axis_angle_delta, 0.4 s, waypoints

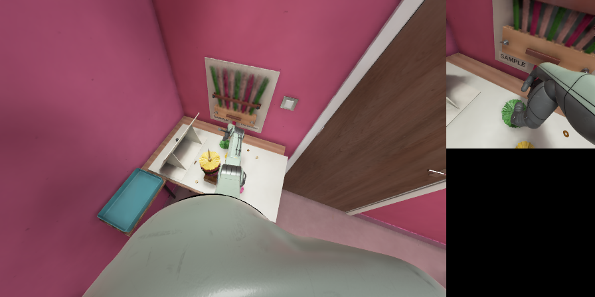R 793 -206 134, 21 33 -92, 85 -52 0, 19, tips 22 30 128, 23 83 130, 8 52 89, -14 49 79. Base. Head -14 55. Camera 99 -17 998, 56 -14 -82, -24 -97 0

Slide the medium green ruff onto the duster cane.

position: 0.3 -0.2 -10.1; gripper: 1.8; thumb: 0.0 0.0 0.0; middle: 0.0 0.0 0.0; ring: 0.0 0.0 0.0
base: 0.0 0.0 0.0
head: -0.1 0.0
